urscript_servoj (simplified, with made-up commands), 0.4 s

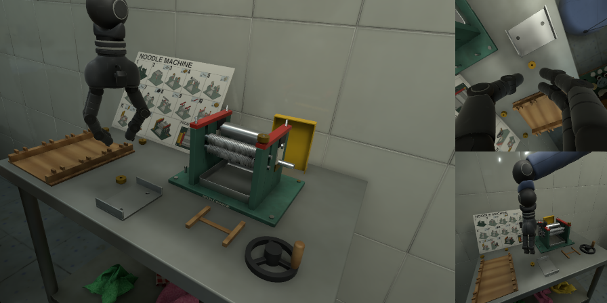R joints 81 42 -108 107 -70 -13 33, 670 -229 935, -1 -1 -100, -50 86 0, 28, tips 0 -26 177, 15 25 178, -15 25 179. Torso joints 921. Camera 60 -482 1193, 91 -1 -42, 3 -100 8
servoj([1.4212, 0.7359, -1.8777, 1.8604, -1.2209, -0.2194, 0.5778])
rq_move(208)
set_thumb([0.000, -0.026, 0.177])
set_index([0.015, 0.025, 0.178])
set_middle([-0.015, 0.025, 0.179])
set_torso([0.921])

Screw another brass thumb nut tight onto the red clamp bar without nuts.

servoj([1.3407, 0.7162, -1.9031, 1.7849, -1.1274, -0.2714, 0.4997])
rq_move(207)
set_index([0.015, 0.025, 0.179])
